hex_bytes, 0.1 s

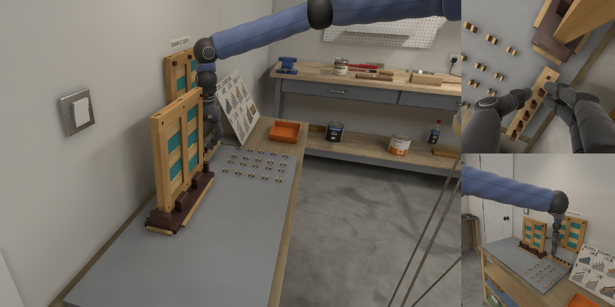R -81 538 1091, -1 100 0, -98 -1 -18, 20, tips 0 -22 176, 15 20 178, -15 21 178. Base. Camera 637, 2 46 89, 100 -4 0

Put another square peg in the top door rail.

7EE82B83A800800800DE9800800800800800800800800800800800800
